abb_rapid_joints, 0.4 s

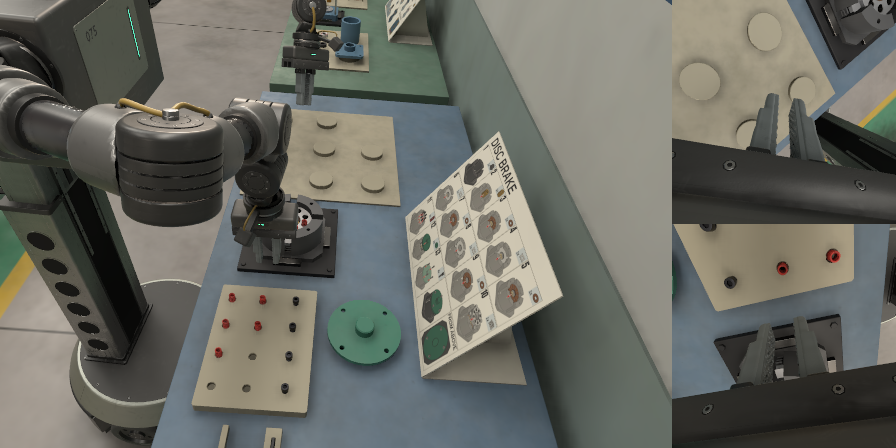R joints 102 31 -115 121 -69 0 85, 445 -215 105, 0 0 -100, -100 -5 0, 20. L joints 104 54 -104 123 -58 13 119, 451 228 187, 2 -44 -90, -69 -66 31, 12. Torso joints 785. Base. Camera 583 -790 769, -2 72 -70, 99 9 6
T_ROB_R: MoveAbsJ [102.2,31.1,-114.5,120.9,-68.9,-0.4,84.8], vmax, fine, tool0;
T_ROB_R: g_MoveTo 20.4;
T_ROB_L: MoveAbsJ [103.9,54.0,-103.6,122.9,-58.5,13.3,119.2], vmax, fine, tool0;
T_ROB_L: g_MoveTo 12.3;
Set_torso [785.3];
Set_base [0.0,0.0,0.0];

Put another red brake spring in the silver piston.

T_ROB_R: MoveAbsJ [104.7,47.8,-118.8,128.5,-69.9,-3.1,74.9], vmax, fine, tool0;
T_ROB_L: MoveAbsJ [103.7,54.0,-103.7,122.9,-58.4,13.1,119.1], vmax, fine, tool0;
Set_torso [787.0];
